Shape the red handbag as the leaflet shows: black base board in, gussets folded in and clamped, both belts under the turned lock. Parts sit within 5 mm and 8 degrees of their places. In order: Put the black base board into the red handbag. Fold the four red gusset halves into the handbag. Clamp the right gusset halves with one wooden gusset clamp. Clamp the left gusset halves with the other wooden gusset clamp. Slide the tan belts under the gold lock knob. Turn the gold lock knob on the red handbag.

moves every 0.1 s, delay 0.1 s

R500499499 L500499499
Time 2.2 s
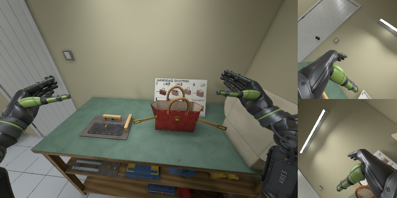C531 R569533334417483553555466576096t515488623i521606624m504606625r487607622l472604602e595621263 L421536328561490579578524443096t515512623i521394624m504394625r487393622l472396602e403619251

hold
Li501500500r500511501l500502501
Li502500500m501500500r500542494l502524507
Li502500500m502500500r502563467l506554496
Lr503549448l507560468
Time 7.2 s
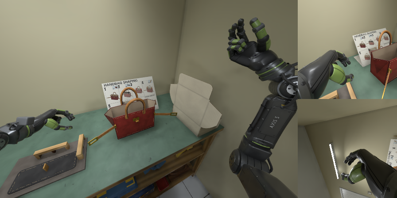C531 R573489340438422494487502599034t515522625i524570625m506571625r490540566l478539559e591598295 L405586336536583543529534410032t515478625i524431625m506430625r490460566l479461559e376594229

R507477506491475519500t501512497i499494498m500494498r500501498l501500498e485486517 L476534481486519523500t501488497i499506498m500507498r500500498l500500498
R507478506491475519500t500503500i500498500m500498500r500500499l501500500e484487516 L477531479487521521500t500496499i500502499m500502499r500500499l500501500
R506482506491475518500t500507499i500497500m500496499r500500498l500500499e485489513 L478526476488524519500t500501501i500498501m501498501l500500501
R506486507490475518500t499495501i501504501m500503501r500500501l500500501e485492510 L479523474489526517500r500500501
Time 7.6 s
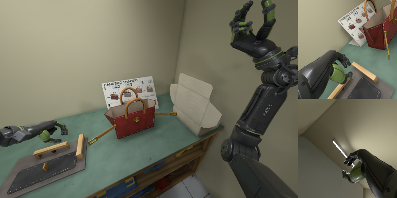C531 R577478343467407487450506586023t515529623i523566625m506567625r490540565l479539559e585591303 L394601327515598516493517402021t516471623i524435624m506434624r490460565l479461559e371581224

R506489507490475518500 L480518473491528515500m500498501e499495497
R505491507490475518500t500494501 L482514473494530512500e500499496
R504494507490474518500i500501500 L486510473497532509500
R503497507490474517500 L488507474499533507500
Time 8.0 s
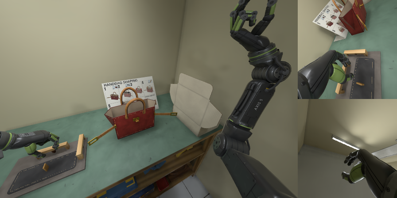C531 R580474347497400494421499561029t515525624i524569625m506569625r490540566l479539559e579588306 L385609315498600502450501413028t515475625i524431626m506431625r490460566l479461560e370578222

R502500507490474517500 L489503476501532504500
R501503507490474517500 L491500478503531502500
R500506507491474517500 L494498482504526501500
R499508507491473517500 L496498487504520501500
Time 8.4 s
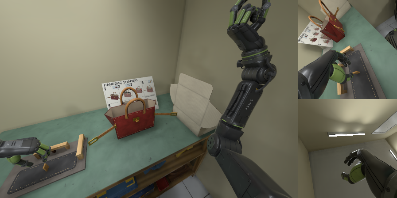C531 R581475351521403513405483527030t515524624i524569625m506570625r490540566l479539559e574590308 L380611305495600507417499445028t515475625i524431626m506431625r490460566l479461560e371580220

R498510506491473517500 L498498493502511500500
R496513506491474516500 L500498497500504500500
R495516505492474516500
R494517505492473517500e495517491
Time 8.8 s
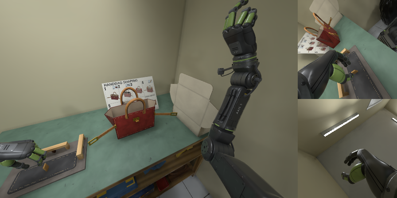C531 R580481356534414537408461493030t515524624i524569625m506570625r490540566l479539559e568594306 L379610303496599510410500457028t515475625i524431626m506431625r490460566l479461560e371581220

R492520505492473517500e501520488
R490523505491473517500e500521487
R489525504491473517500e493520487
R487526504491474517500e489520486
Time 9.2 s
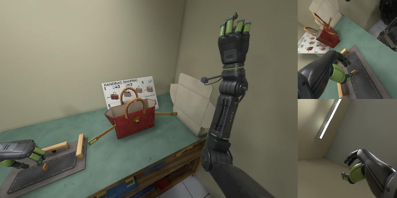C531 R575491359534429562430437466030t515524624i524569625m506570625r490540566l479539559e567602302 L379610303495599510410500457028t515475625i524431626m506431625r490460566l479461560e371581221

R486530507489476517500e493521483 L501499499
R484535510486478516500e502522481
R483539512483482514500e514520478
R483541514481485511500e523516478
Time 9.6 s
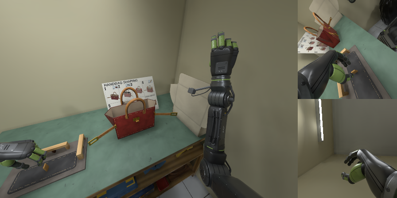C531 R568506364524451584462416461030t515524624i524569625m506570625r490540566l479539559e566611294 L379610303495599510410500457028t515475625i524431626m506431625r490460566l479461560e371581221

R482542516480487510500e527510481
R481544517479488509500
R482542516480488509500
R482542517479487509500
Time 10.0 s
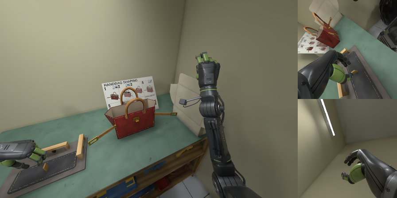C531 R559526372511481598482403483030t515524624i524569625m506570625r490540566l479539559e576617286 L379610303495599510410500457028t515475625i524431626m506431625r490460566l479461560e371581221

R482541517479488509500
R484540516480489509500
R488534513485491507500
R492526509490493505500
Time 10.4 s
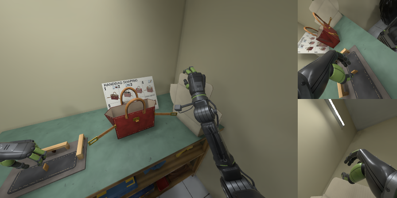C531 R550545379495511599496401510030t515524624i524569625m506570625r490540566l479539559e583617283 L379610303495599510410500457028t515475625i524431626m506431625r490460566l479461560e371581221

R496514504494496502500
hold
R501498498500500500500
hold
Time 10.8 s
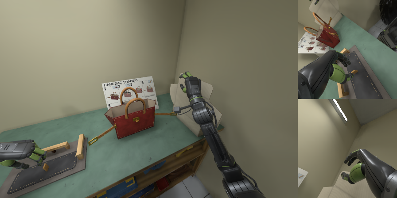C531 R548551381490518598498402518030t515524624i524569625m506570625r490540566l479539559e584616282 L379610303495599510410500457028t515475625i524431626m506431625r490460566l479461560e371581221

R502499499
hold
L502498499
L502497499
hold
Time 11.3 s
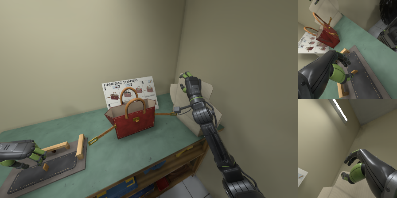C531 R548551381490517598498402517030t515524624i524569625m506570625r490540566l479539559e584617282 L379610303495599510410500457028t515475625i524431626m506431625r490460566l479461560e371581221

hold
hold
L501509503500499501500t500494499i500504499m500502499
L501520508t501484496i499509498m500506498r500500498l500500498
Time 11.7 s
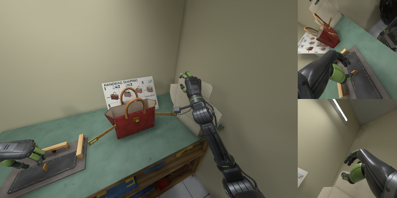C531 R548551381490517598498402517030t515524624i524569625m506570625r490540566l479539559e584617282 L379610303495599510410500457028t515475625i524431626m506431625r490460566l479461560e371581221

L501525510500499501500t500494498i500504499m500502499r500500499l500500499
L500524509t501487496i499506498m500506498r500500498l500500498
L500521505501499500500t500502501i500500501m500500501r500500501l500500501
L501517501t501493498i500504499m500504499r500499499l501500499
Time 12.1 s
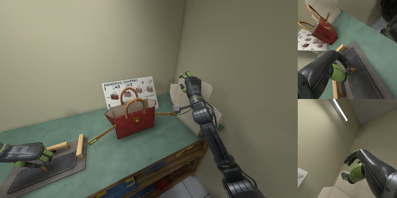C531 R548551381490518598498402517030t515524624i524569625m506570625r490540566l479539559e584617282 L379621307494599509411499455007t516461621i523439624m506437623r490460564l478461558e372583223

L501509499t499509503i501496501m500497502r500500501l501500501
Lt499509503i501497501m500499502r500500501
Lm500498501l500500501
hold
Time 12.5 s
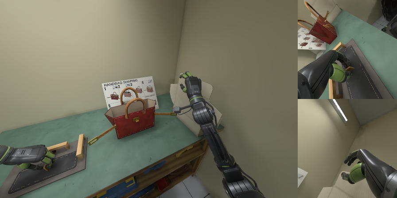C531 R548550381490517598498402517030t515524624i524569625m506570625r490540566l479539559e584617282 L379625308494599510411499455017t515469624i524437625m506436626r490460566l479461559e373586223

Lt500493500i500505500m500505500
hold
Lt500493499i500506500m500505500
Lt500494500i500506500m500505500
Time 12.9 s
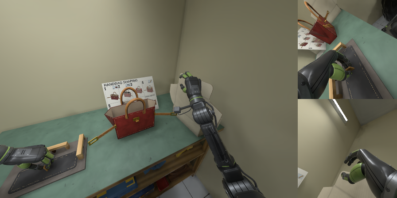C531 R548551381490517598498402517030t515524624i524569625m506570625r490540566l479539559e584617282 L379625307494599510411499455008t515464625i524441626m506440626r490460566l479461559e373586223

Lt500495500i500506500m500505500
Lt500499500i499502500m500505500
Lt500496498i499503499m500502499
Lt501491497i498505498m500503498r500500498l500500498
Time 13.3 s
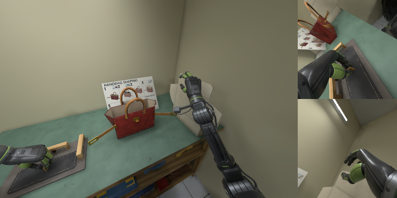C531 R548551381490517598498402517030t515524624i524569625m506570625r490540566l479539559e584617282 L379625308494599510411499455003t515463625i524444626m506444626r490460566l479461559e372586223

Lt502486495i499506497m500504497r500500497
Lr500500497l501500497
L501496499i499507498m499505498r500500497
L501484499t501488496r500500497l501499498
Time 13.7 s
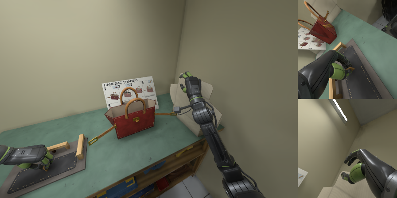C531 R548551381490517598498402517030t515524624i524569625m506570625r490540566l479539559e584617282 L379625307494599510411499455001t515460624i524444625m507444625r490460563l479461557e373586223

L502470500m500506497r500500497l500500498
L505458503500500501500
L509452507r500499497l500500498e493477511
L515453513
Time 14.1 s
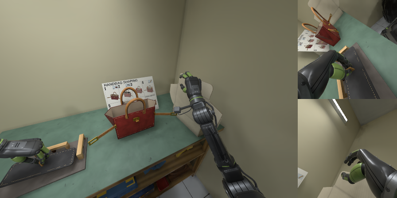C531 R548551381490517598498402517030t515524624i524569625m506570625r490540566l479539559e584617282 L380612309494599510411499455001t515461624i524445626m507444625r490460560l479461554e371581224

L520457518
L524461521r500499498l500499498
L527462523
L530464525
